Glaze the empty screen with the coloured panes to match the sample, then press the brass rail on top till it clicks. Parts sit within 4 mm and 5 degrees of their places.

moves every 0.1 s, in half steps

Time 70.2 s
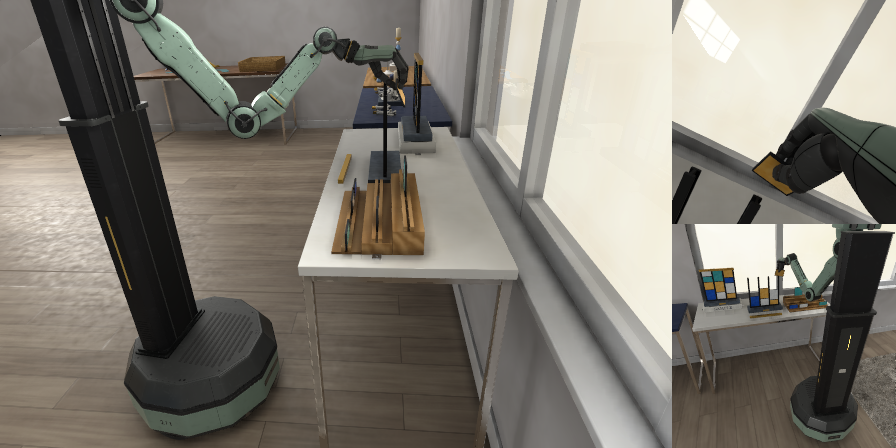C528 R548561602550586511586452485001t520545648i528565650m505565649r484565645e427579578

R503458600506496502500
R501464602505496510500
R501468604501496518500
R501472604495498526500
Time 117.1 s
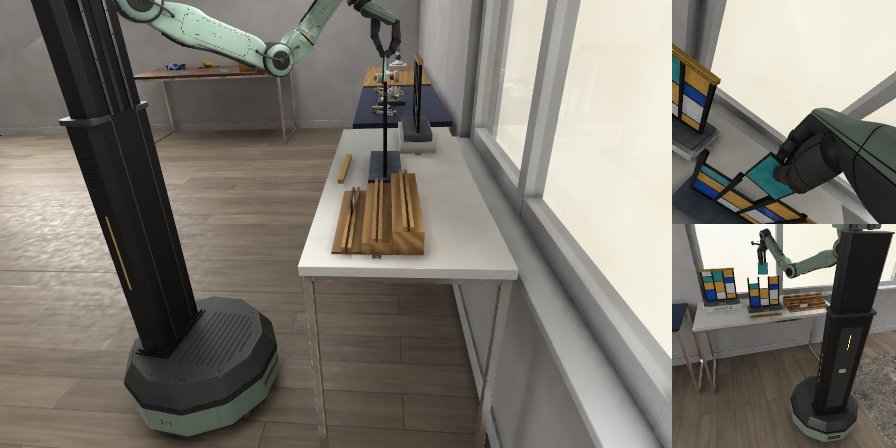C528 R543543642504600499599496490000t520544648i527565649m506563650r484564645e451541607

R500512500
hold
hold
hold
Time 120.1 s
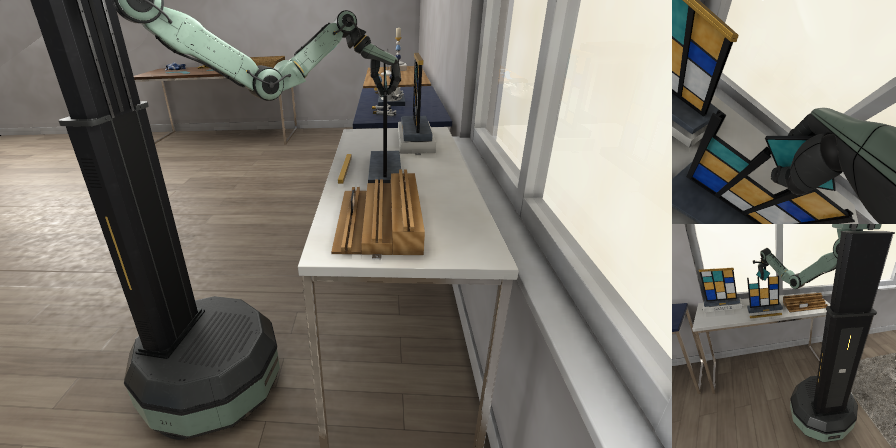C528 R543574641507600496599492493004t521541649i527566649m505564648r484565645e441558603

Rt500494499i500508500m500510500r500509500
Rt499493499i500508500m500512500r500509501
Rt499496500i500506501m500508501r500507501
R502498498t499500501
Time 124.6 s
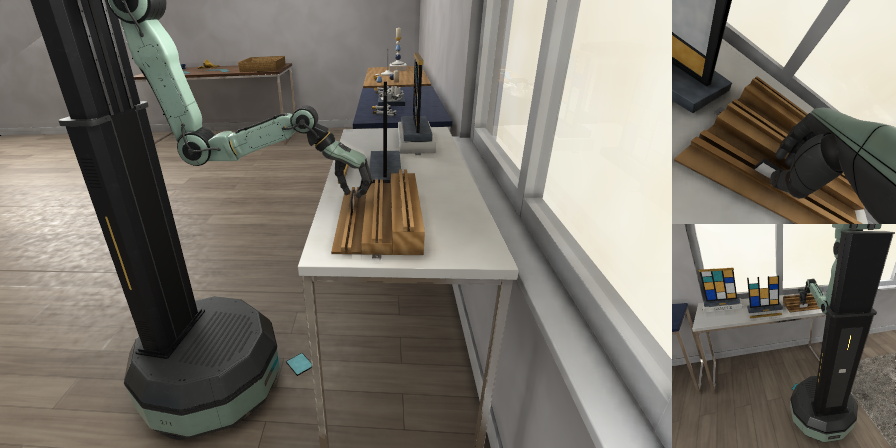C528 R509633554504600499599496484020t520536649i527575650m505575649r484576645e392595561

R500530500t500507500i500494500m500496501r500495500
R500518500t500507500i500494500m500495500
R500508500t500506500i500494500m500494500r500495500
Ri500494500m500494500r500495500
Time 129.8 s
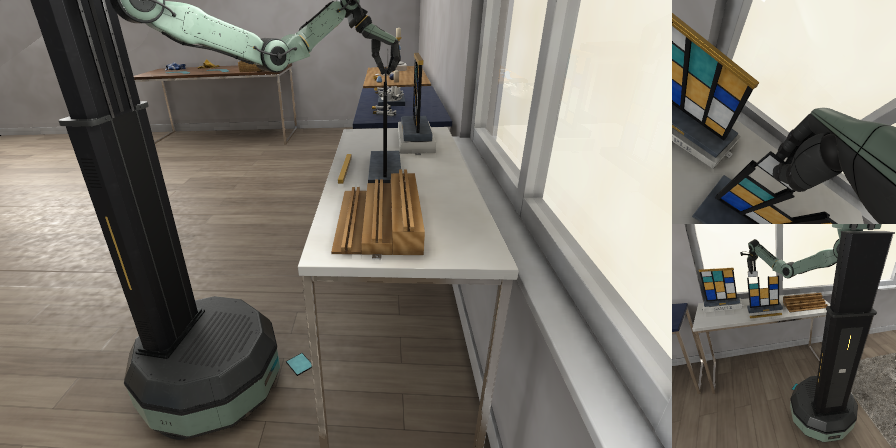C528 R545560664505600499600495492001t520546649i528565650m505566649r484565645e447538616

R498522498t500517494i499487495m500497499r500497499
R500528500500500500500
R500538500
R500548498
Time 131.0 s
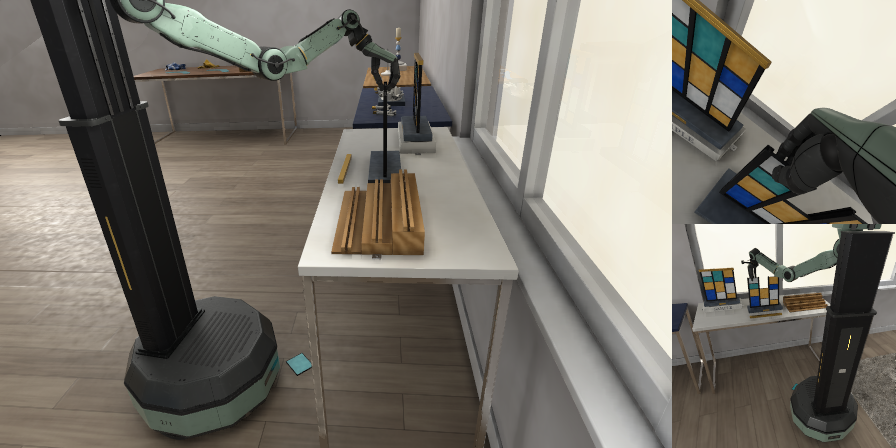C528 R545575664505600499600495493006t520543648i527568650m505568650r484567646e444544614

Rt500493500i500507499m500507500r500508500
Rt500493500i500508500m500507500r500509500
Rt500496500
R500496500i500502500r500502500
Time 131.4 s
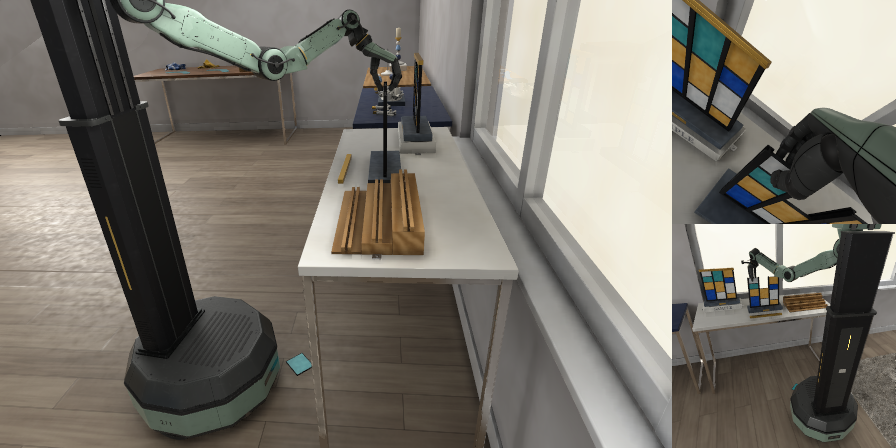C528 R545575664505600499600495493019t520536648i527575650m505575650r484576646e444544614

R500488500t500497500i500503500m500504500r500504500
R500474500t499494500i500506500m500507500r500507500
R500458498t499493500i500507500m500507500r500507500
R496448498i500505500
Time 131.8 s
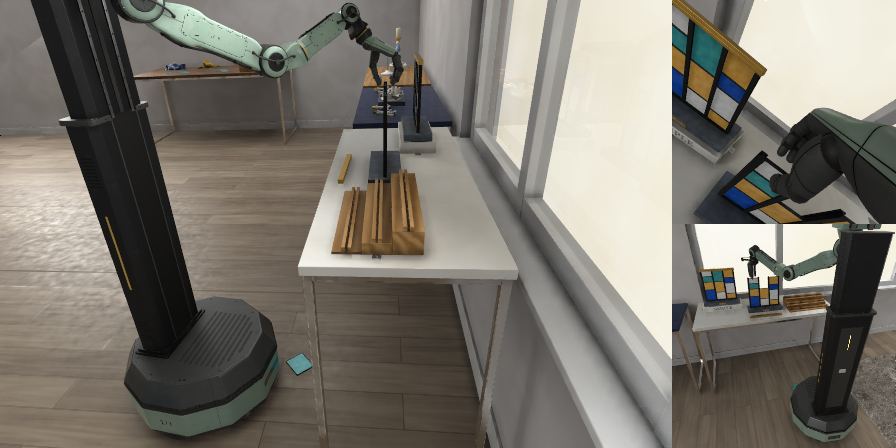C528 R545568664505600499600495493033t519530648i527582650m505582650r484583646e445542615

R482456493502500498500r500502500
R465472488504500496500
R453492482506500492500
R445504479507500490500
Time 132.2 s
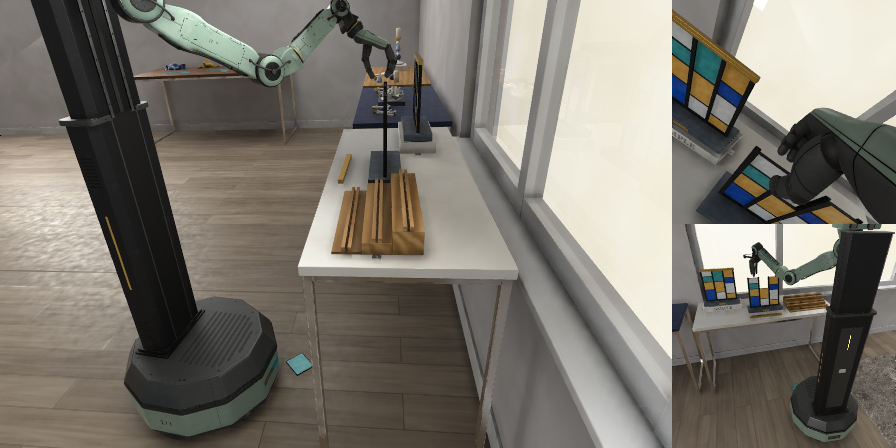C528 R539563662509600502599491493035t519529648i527583650m505583650r484584646e441549614

R441512477509500487500
R439520477513500483500
R437530477517500479500
R437540475517502479500
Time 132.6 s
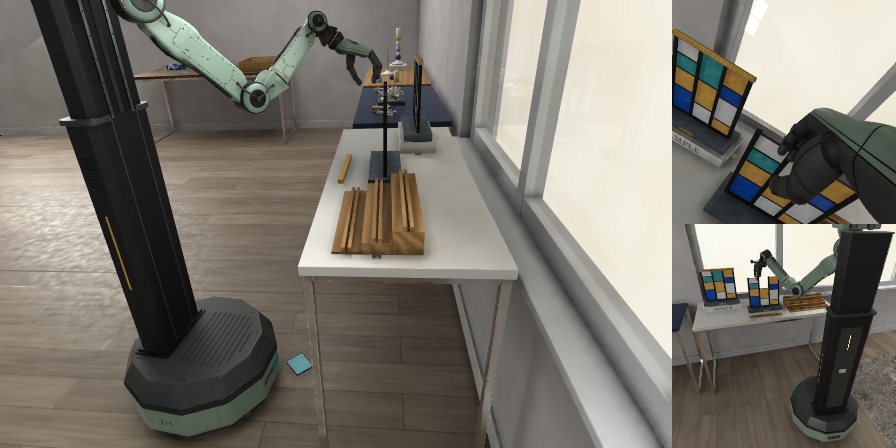C528 R526567657522597512597479491035t519529648i527583650m505583650r484584646e428568606

R441550475517502477500
R445562477519502477500
R447578481517502481500
R453592482513504487500
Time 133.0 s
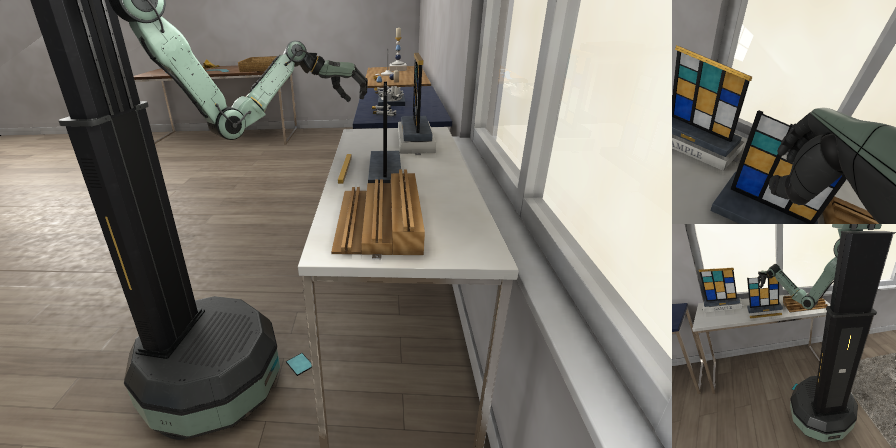C528 R513582653539589525592463485035t519529648i527583650m505583650r484584646e408585593

R463600486506504498500
R473600489499504510500
R484598495491504520500
R490596497487502529500
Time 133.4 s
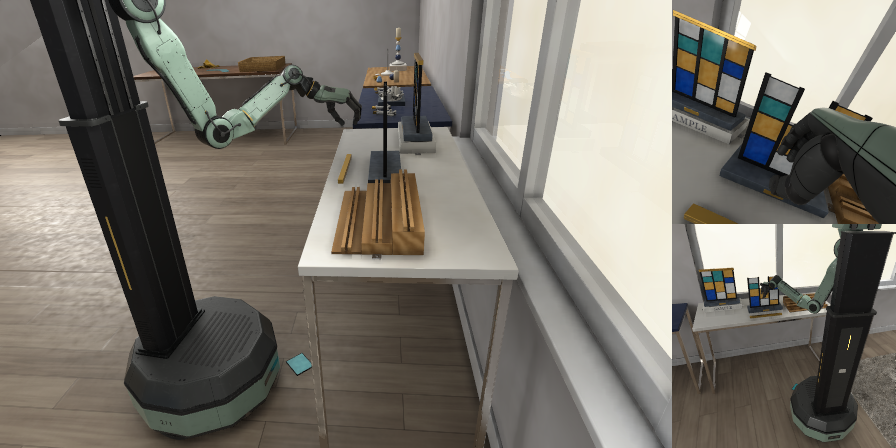C528 R508604650532592521594472483035t519529648i527583650m505583650r484584646e399590586

R494590498486500533500
R494586498486500533500
R492586500488500531500
R492584500489500527500
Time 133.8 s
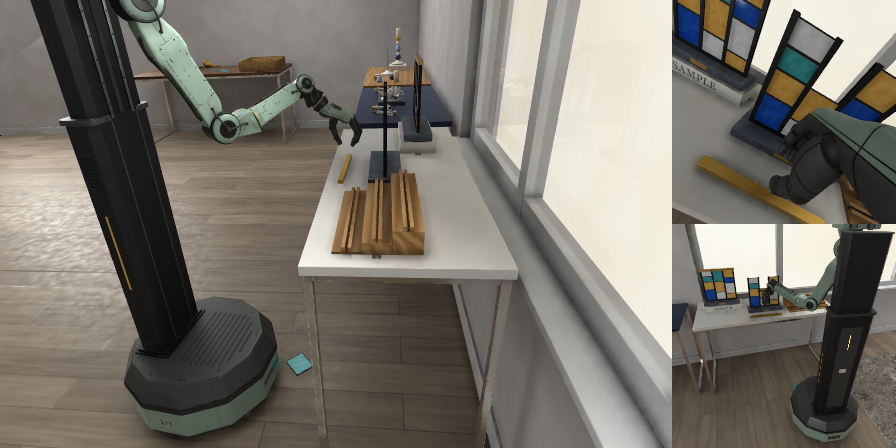C528 R505624650509599512599493485035t519529648i527583650m505583650r484584646e404588589

R494574500493500518500
R496558500497500510500
R498538500498500504500
R500520500
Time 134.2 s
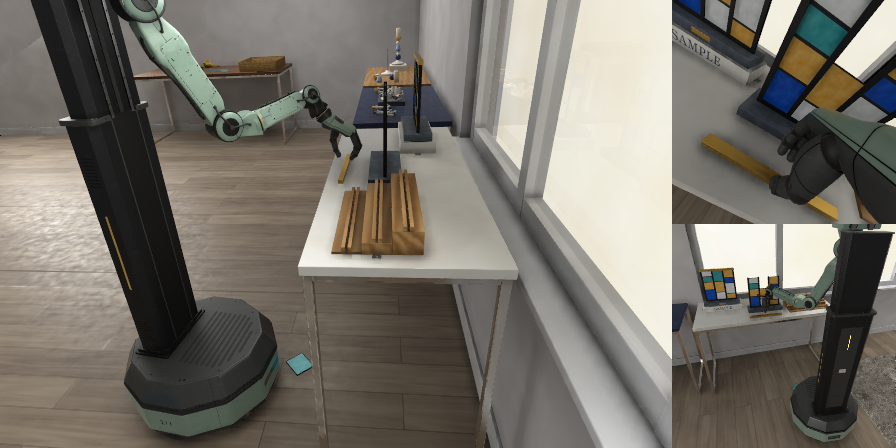C528 R504635650501600509599500485035t519529648i527583650m505583650r484584646e406586591

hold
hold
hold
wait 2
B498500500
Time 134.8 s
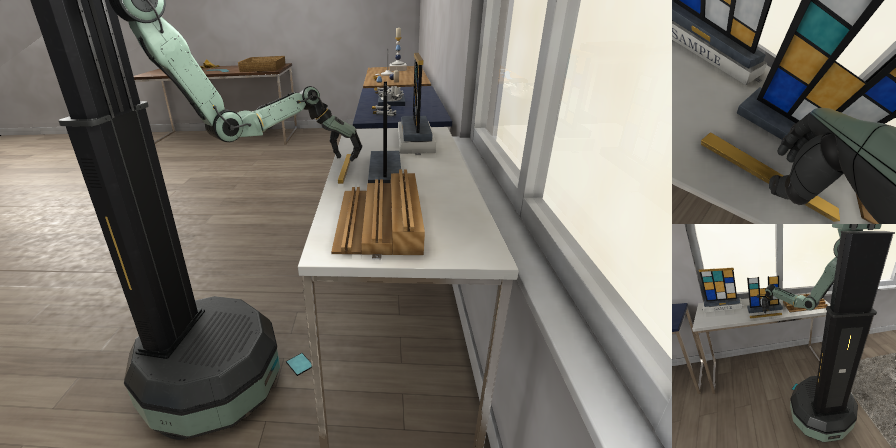C528 R504636650502600509599500485035t519529648i527583650m505583650r484584646e406587591

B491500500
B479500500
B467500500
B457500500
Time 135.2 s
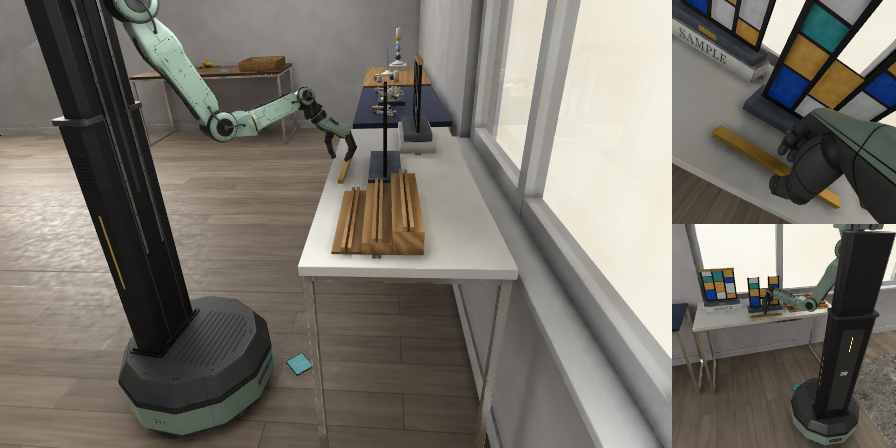C528 R497636652501600509599500485035t519529648i527583650m505583650r484584646e398587593

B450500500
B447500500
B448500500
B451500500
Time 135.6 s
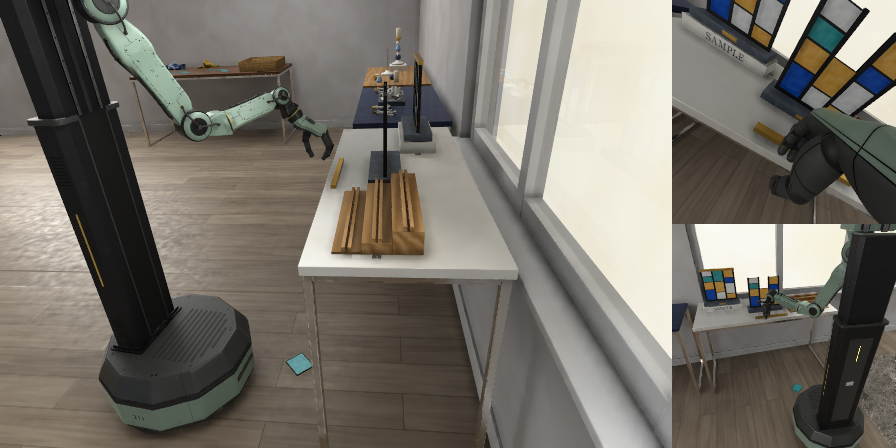C528 R474635657502600509599500485035t519529648i527583650m505583650r484584646e376587598

B458500500
B469500500
B482500500
hold
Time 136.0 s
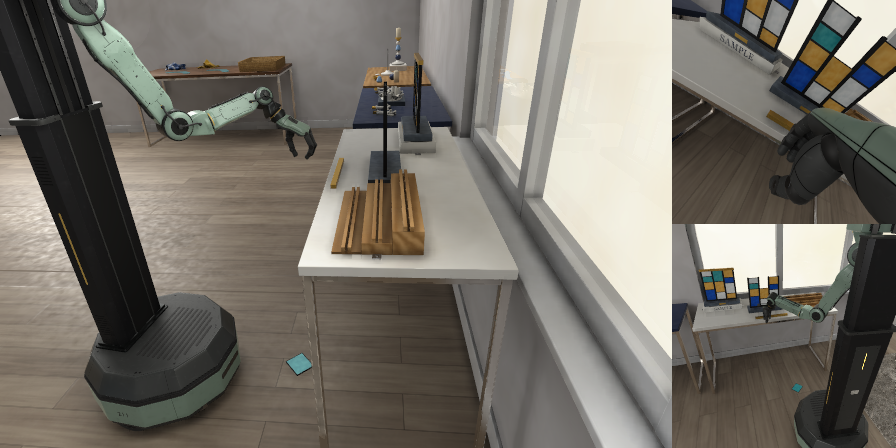C528 R460635661502600509599499485035t519529648i527583650m505583650r484584646e362587601

hold
hold
hold
hold
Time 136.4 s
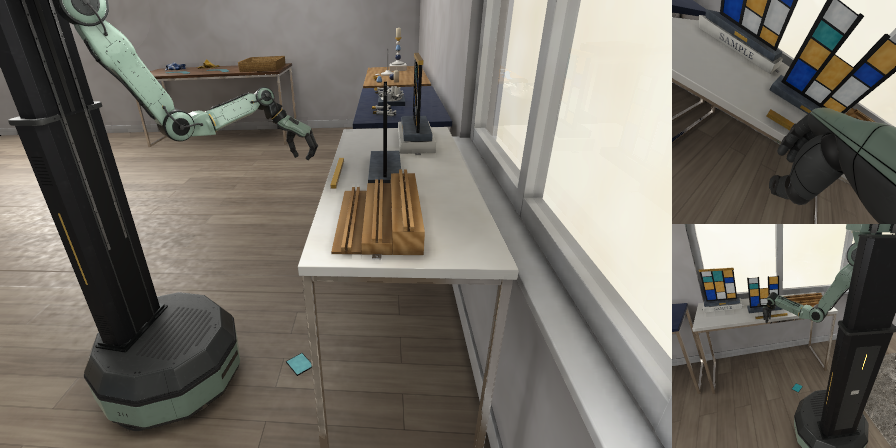C528 R461636660502600509599500485035t519529648i527583650m505583650r484584646e362587601

Rt500499500i500501500
Rt500493502i499509502m501494496r500497499
Rt500480503i497523503m501479480r501481488
Rt500468501i494529501m502470457r502469468
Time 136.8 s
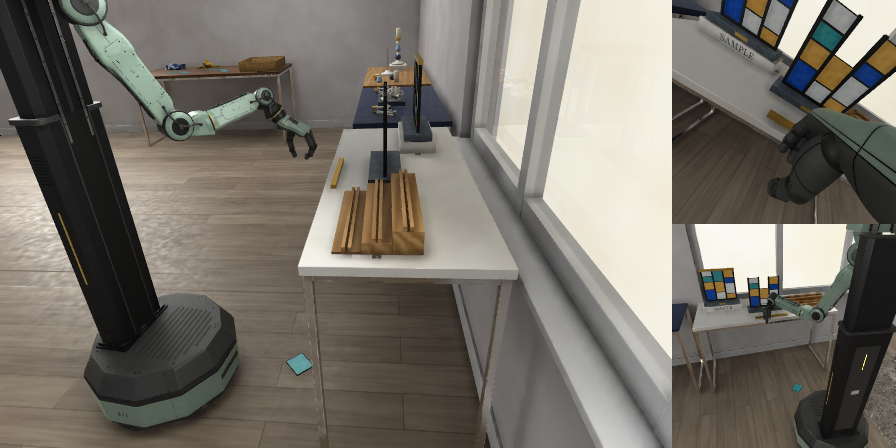C528 R461636660502600509599500485045t519520651i526595652m505573642r484576642e362587601

Rt501468497i494529496m502482454r502470447
Rt501479496m501493466r502487454
Ri498508497r500498473
Rm500499493r500500490
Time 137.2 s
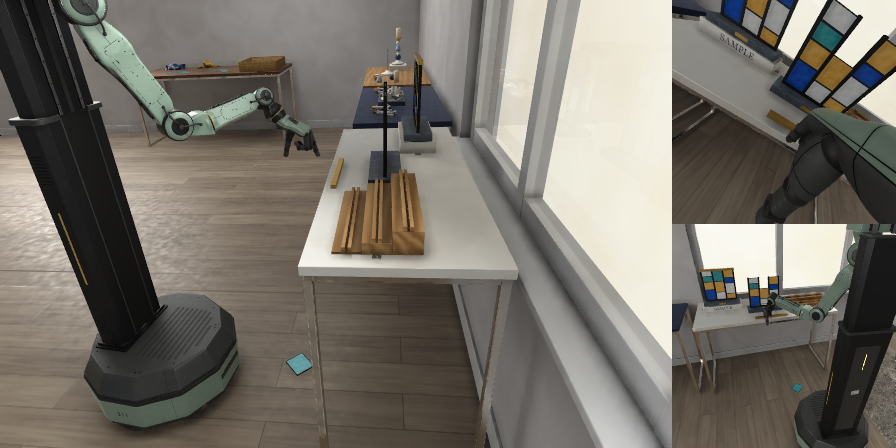C528 R460635660502600509599500485080t520488648i520621650m507553592r486549585e362587601

Rr500500495
hold
Rr500500499
hold
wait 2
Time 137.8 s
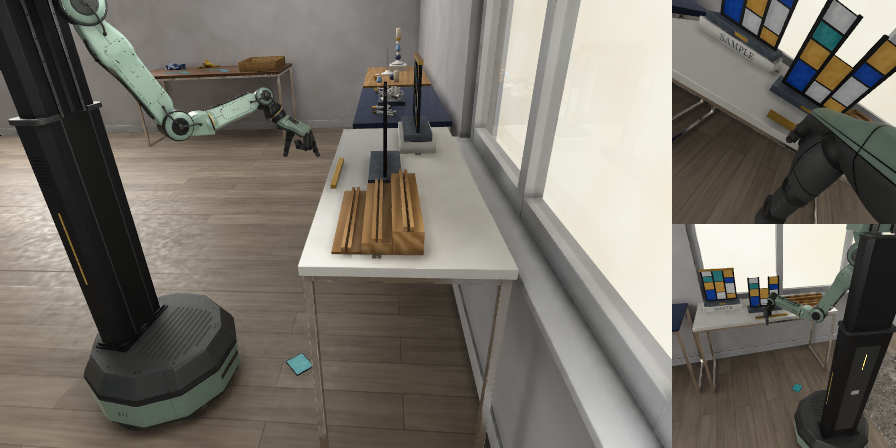C528 R460636660502600509599500485080t520487648i520620650m507553589r486548580e362587601

hold
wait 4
R497506488t500505501i500501500
R495514472502498496500t500509501i500497500
R487526449503494490500
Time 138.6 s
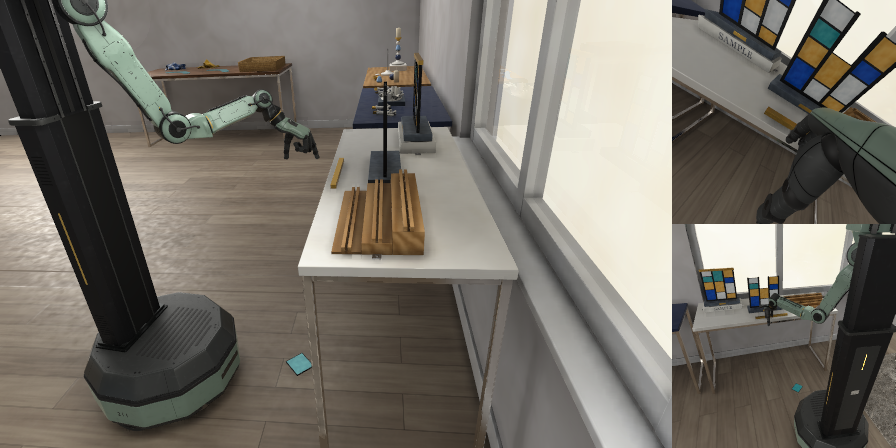C528 R460638656504599510599498486072t520494649i520617650m507553589r486548580e360588599

R480536429505490482500t500505500i500496500
R480540421507486474500t500509501i500492501m501500499r500500499
R480540425506484470500t500501500i500499500m501500500r501500500
R478538431502480468500
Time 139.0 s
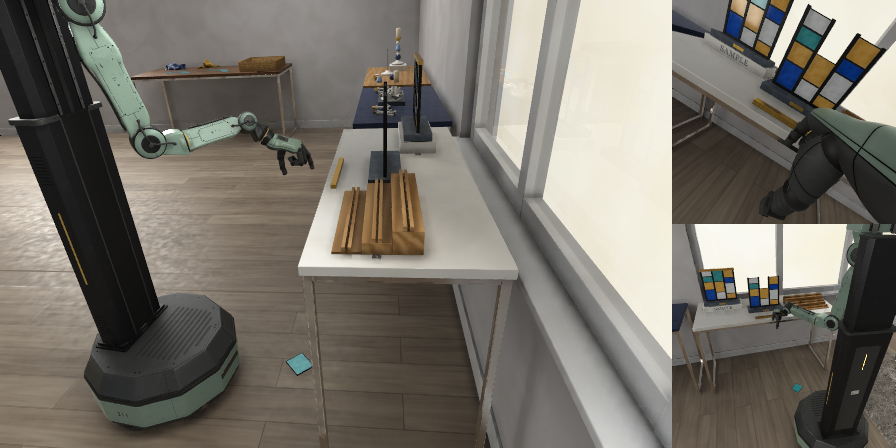C528 R457645642519597514598482495063t520501649i520612651m508553589r487548580e344595584

R480538433498478468500m500500501
R480536433497478472500r499500500
R483536435493476478500
R485532445491478486500
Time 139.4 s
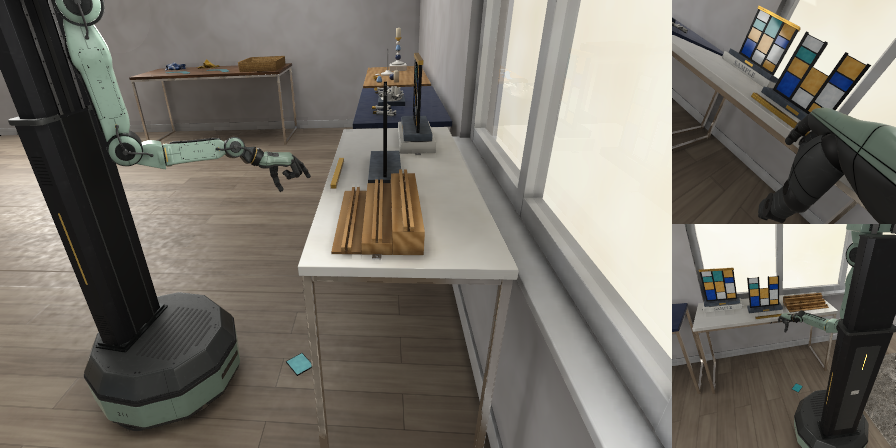C528 R453653626536592516591462516067t520498649i520615650m508553590r486548580e329597574

R490526454490482493500
R494520460490484499500
R494520462488486503500
R494520458486484507500
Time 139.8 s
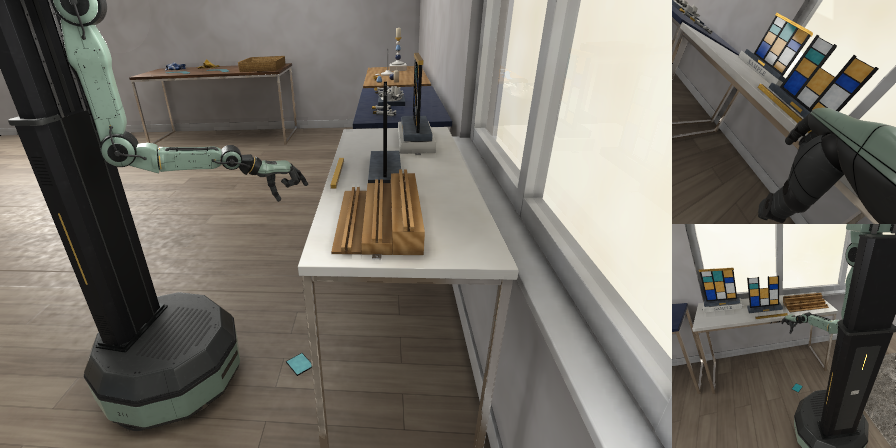C528 R451658617534593513588463529067t520498649i520615650m508553590r486548580e326597573

R492522454485482513500
R493524452485480517500
R493526448485480521500
R493530440485480525500
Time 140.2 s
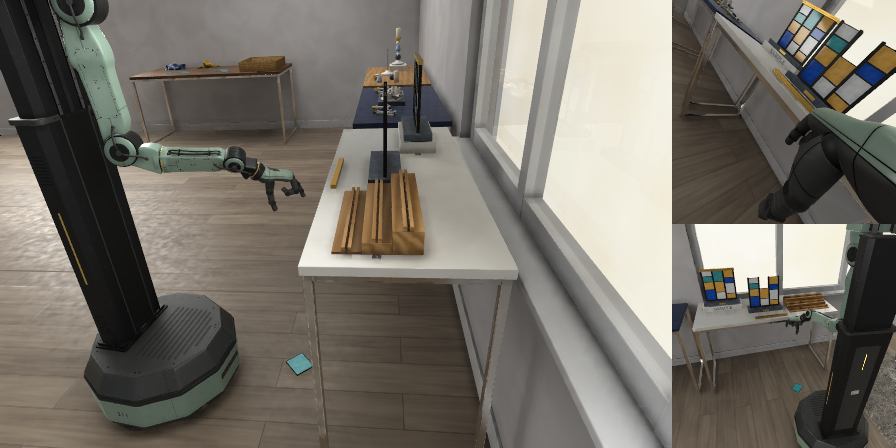C528 R449664606520598507586479546067t520498649i520615650m508553590r486548580e329597573

R493534434485480529500
R490534432487482527500
R491532436491488520500
R491528446495492514500
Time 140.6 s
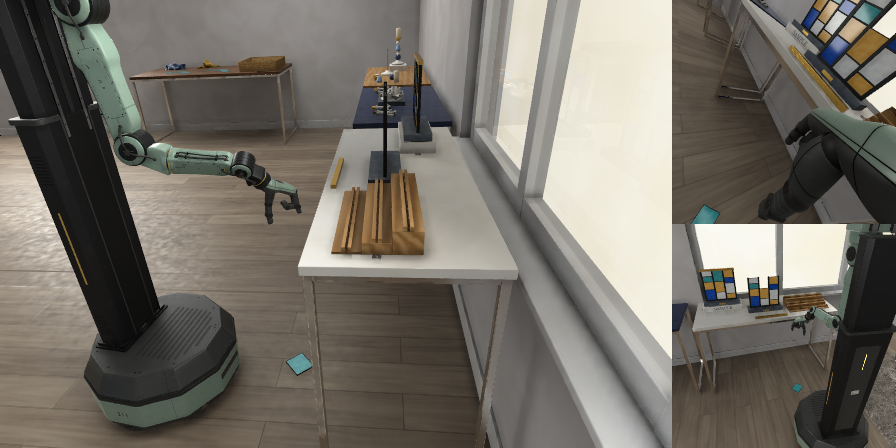C528 R446671593504600501583496556067t520498649i520615650m508553590r486548580e338596573

R494518464
R497510480
R498504492498500502500
hold
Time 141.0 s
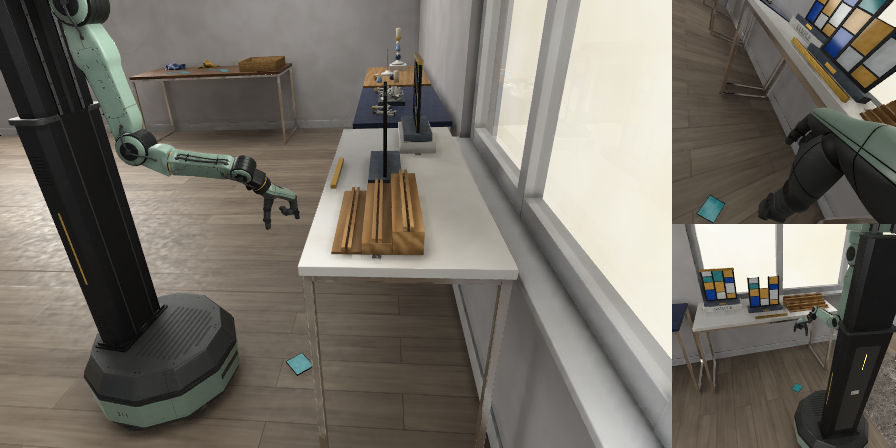C528 R445673587500600501582499558067t520498649i520615650m508553590r486548580e340596572

hold
R500500500
R500502500
R500506500
R500510500e498512500
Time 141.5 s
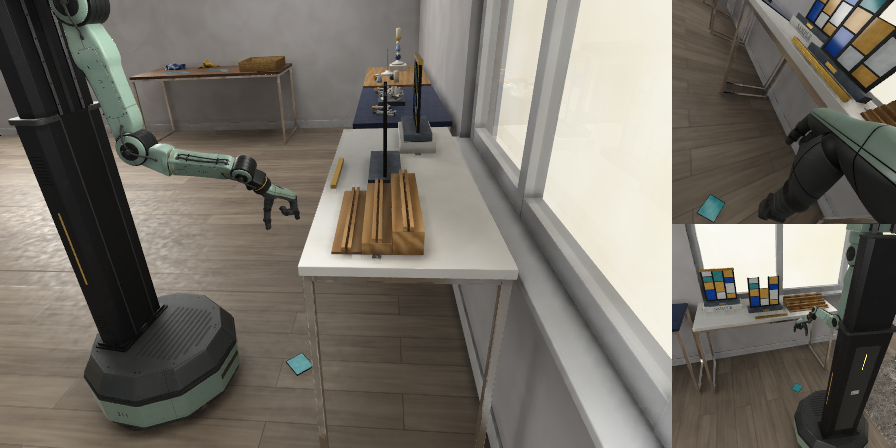C528 R445674587500600500582500558067t520498649i520615650m508553590r486548580e340596572

R500516500e498522500
R498524500e498528500
R500530500e498530500
R500536500e500536500
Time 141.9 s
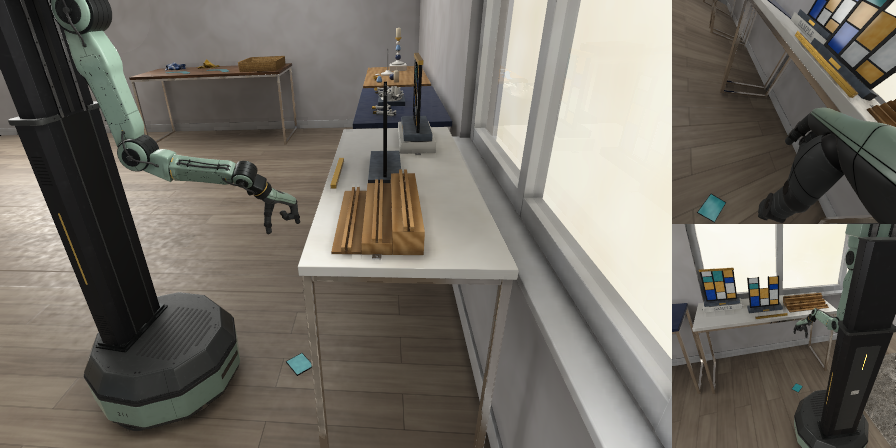C528 R445678587500600500582500558067t520498649i520615650m508553590r486548580e340602572

R500542500e500540500
R500546500e500542500
R500552500e502542500
R500548500e502542500
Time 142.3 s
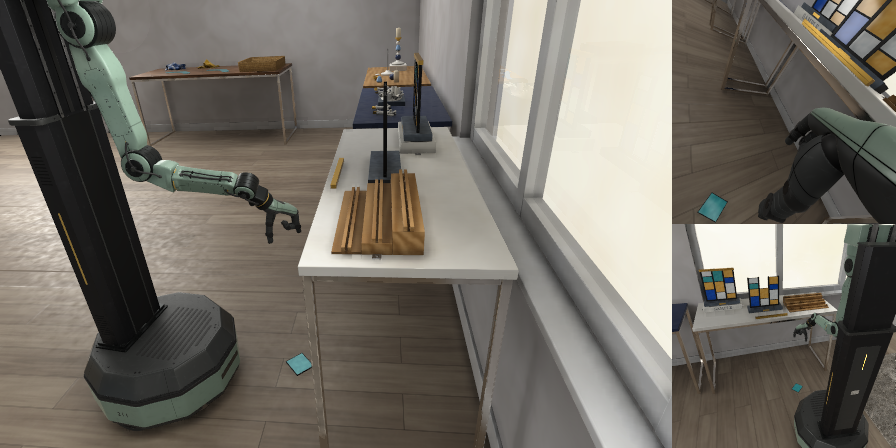C528 R445690587500600500582500558067t520498649i520615650m508553590r486548580e340611572

R500544500e500542500
R500540500e500542500
R500540500e498542500
R500540500e498542500
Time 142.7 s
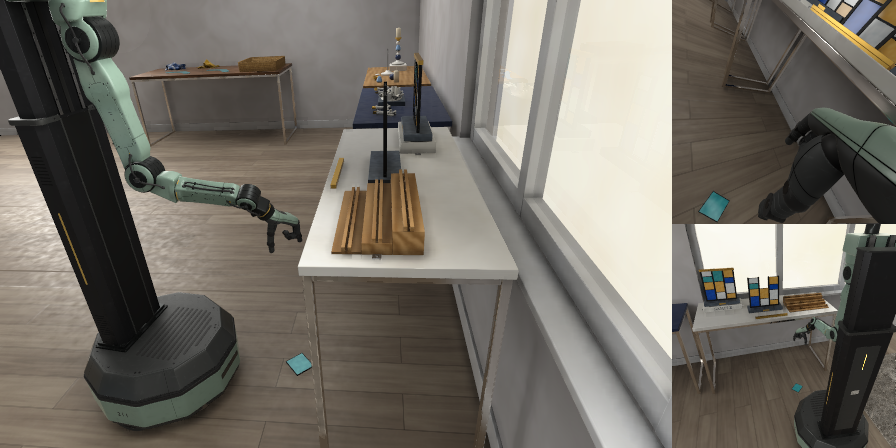C528 R445699587500600500582500558067t520498649i520615650m508553590r486548580e341620572

R500542500e498542500
R500542500e500542500
R500544500e500542500
R500540500e498542500
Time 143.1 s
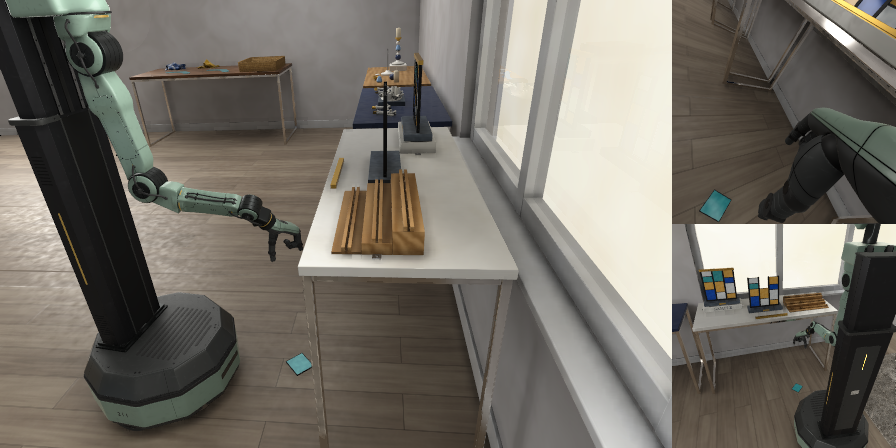C528 R445707587500600500582500558067t520498649i520615650m508553590r486548580e341629572

R500542500e498542500
R500540500e498542500
R500542500e500542500
R500542500e498542500
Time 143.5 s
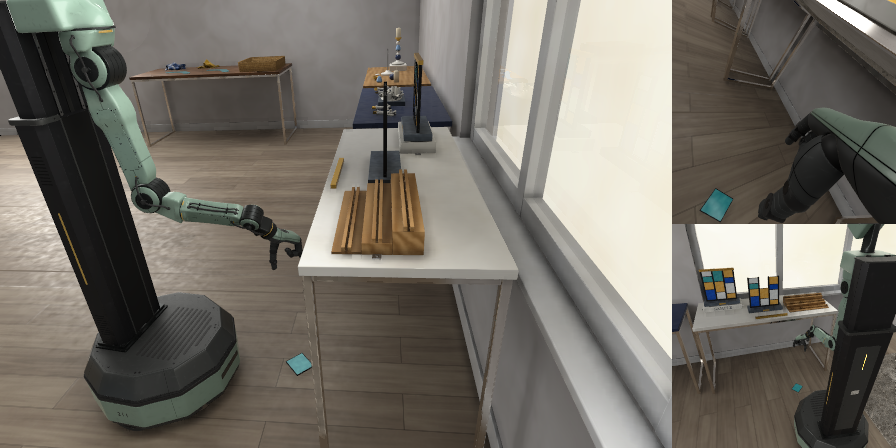C528 R445718587500600500582500558067t520498649i520615650m508553590r486548580e341639572

R500544500e500542500
R500542500e498542500
R500540500e498542500
R500542500e498542500
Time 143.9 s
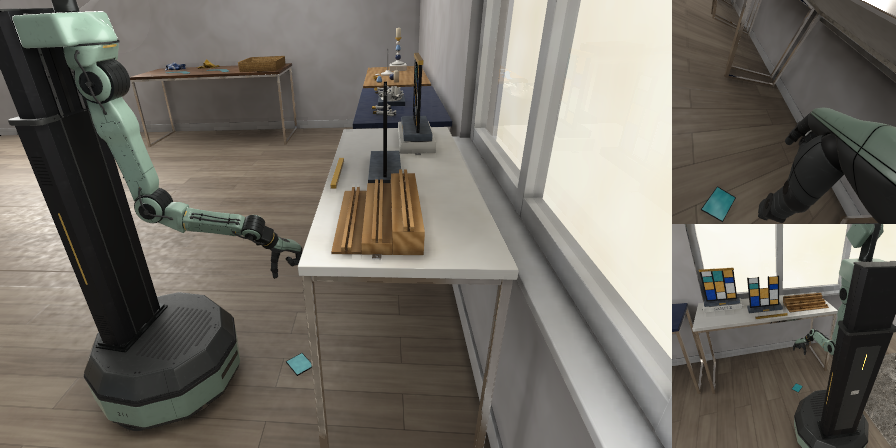C528 R445726587500600500582500558067t520498649i520615650m508553590r486548580e341648572

R500542500e498542500
R500542500e500542500
R500540500e498542500
R500542500e498542500
